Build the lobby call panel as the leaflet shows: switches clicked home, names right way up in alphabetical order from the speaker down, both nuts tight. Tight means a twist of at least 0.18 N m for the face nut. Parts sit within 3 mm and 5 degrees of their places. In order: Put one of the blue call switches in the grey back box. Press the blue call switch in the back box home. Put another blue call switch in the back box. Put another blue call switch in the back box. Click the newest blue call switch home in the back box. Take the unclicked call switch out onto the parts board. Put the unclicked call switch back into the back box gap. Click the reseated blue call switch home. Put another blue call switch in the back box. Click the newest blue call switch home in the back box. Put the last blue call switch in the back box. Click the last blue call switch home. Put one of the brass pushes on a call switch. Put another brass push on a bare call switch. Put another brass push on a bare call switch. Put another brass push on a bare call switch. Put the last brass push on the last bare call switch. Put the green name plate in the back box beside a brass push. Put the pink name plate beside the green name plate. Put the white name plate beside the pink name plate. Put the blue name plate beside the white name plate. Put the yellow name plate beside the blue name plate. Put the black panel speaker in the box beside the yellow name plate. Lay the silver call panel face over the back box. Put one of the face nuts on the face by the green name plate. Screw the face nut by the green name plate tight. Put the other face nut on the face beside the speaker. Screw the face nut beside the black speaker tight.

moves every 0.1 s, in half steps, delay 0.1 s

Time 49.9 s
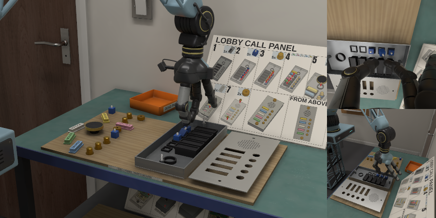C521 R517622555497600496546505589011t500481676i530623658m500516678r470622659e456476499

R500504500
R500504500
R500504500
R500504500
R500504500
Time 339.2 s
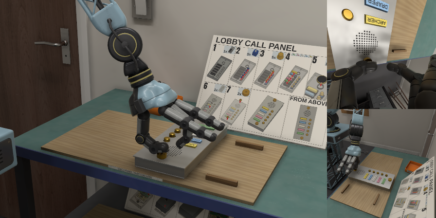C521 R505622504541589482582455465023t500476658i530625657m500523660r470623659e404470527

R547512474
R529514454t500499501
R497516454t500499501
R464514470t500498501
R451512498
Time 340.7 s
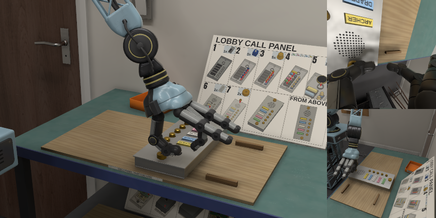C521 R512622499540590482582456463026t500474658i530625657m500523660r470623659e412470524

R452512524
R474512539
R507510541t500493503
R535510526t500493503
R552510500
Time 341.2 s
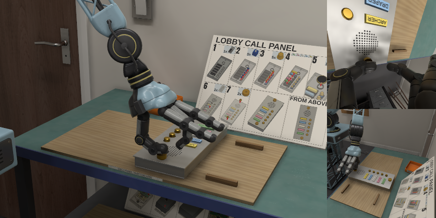C521 R505623504542589482582455465025t500475658i530625657m500523660r470623659e404470527

R549510474
R531512454
R501516454t500502501
R468514469t500501501
R451512498t500499502
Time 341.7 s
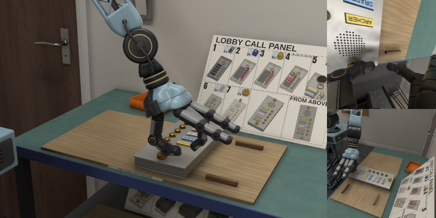C521 R512622499540590482582456463027t500473658i530625657m500523660r470623659e412469524

R452512524
R474510539t500494503
R507510541t500493503
R535510524t500493503
R552512500t500494502e533524522
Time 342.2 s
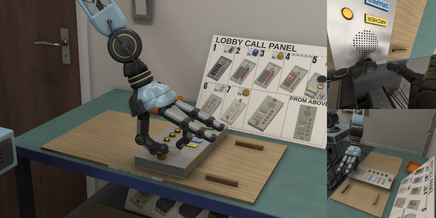C521 R505622504542589482582455465024t500475658i530625657m500523660r470623659e404470527

R550510476e545512503
R535514456t500501501e545502487
R504516463t500502501e521498489
R475514489
R469514508t500499502
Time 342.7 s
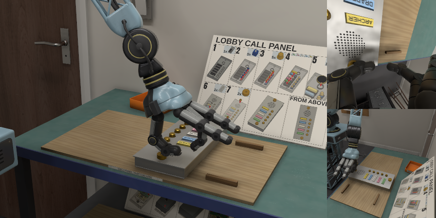C521 R512622500540590482582456463026t500473658i530625657m500523660r470623659e412470524

hold
R494512503t500493503
Rt500492503
Rt500491503
R498508500t500489503m500502500
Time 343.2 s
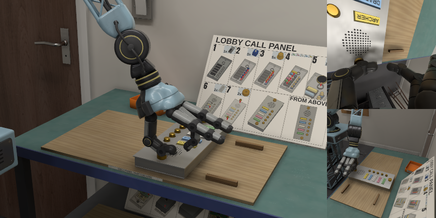C521 R508623500542589482582455464021t500479657i530625657m500523660r470623659e408470525

R496504502498500498500t500487504
R493502507500500504500t500487504
R487500510505500511500t500489504
R481502510509500523500
R473504513514502533500
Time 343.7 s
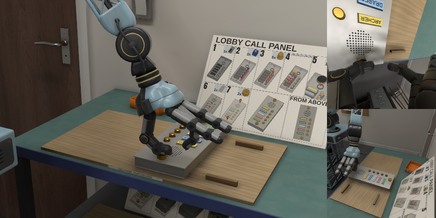C521 R507622502537591484584459463033t500468660i530625657m500525660r470623659e409468523

R469506514517502538500t500504498
R469506514517502540500t500507497
R473506511514500535500t500507497
R481504508511500525500t500505498
R490502503508500515500
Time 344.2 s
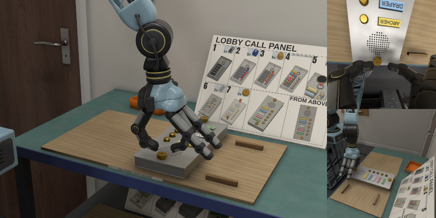C521 R499624506507600496591492459032t500470659i530625657m500525660r470623659e421464512

hold
hold
R498500502
hold
hold
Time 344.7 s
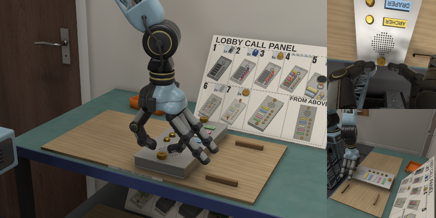C521 R497624506500600500591500459029t500472658i530625657m500525660r470623659e425464510

hold
R500504498
R500508498e503506508
R500512500
R498514500
R500512498
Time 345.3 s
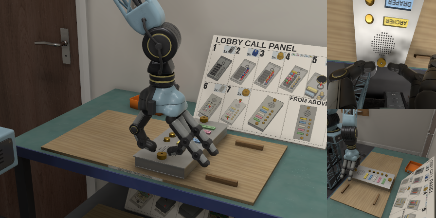C521 R497626506500600500591500459029t500472658i530625657m500525660r470623659e425465511

R500508500
R500504500
R500502500
hold
hold
Rm500498500r500502498
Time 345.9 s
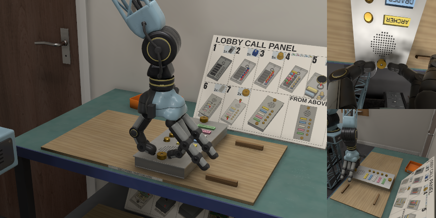C521 R497628506500600500591500459029t500472658i530625657m500525660r470623659e427466511

Rt500503500m500494500
Rt500504500
Rt500504500m500494500
Rt500504500m500498500
Rt500504500m500500499
Rm500500499
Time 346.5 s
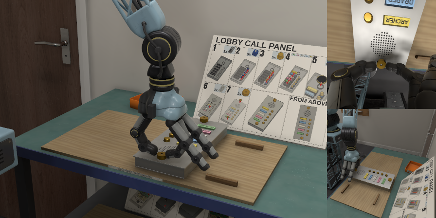C521 R497628506500600500591500459021t500476658i530625657m500520661r470622659e427466511

Rt500499499m500498499
Rt500501498i500497502m500493497r500501499
Ri500495504r500499500
Rt500502499i500495505
Ri500496504r500500499
Rr500502498
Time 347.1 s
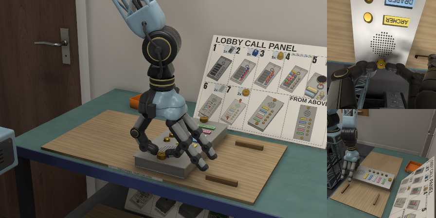C521 R497628506500600500591500459018t500478657i530621660m500519660r470618663e427466511

R498500500500502500500i500498501
R498500500500508500500i500501499
R498500500500514500500
R498502500500526500500t500503499i500498501m500494498r500504497
R498502500500538500500t500503498m500493497
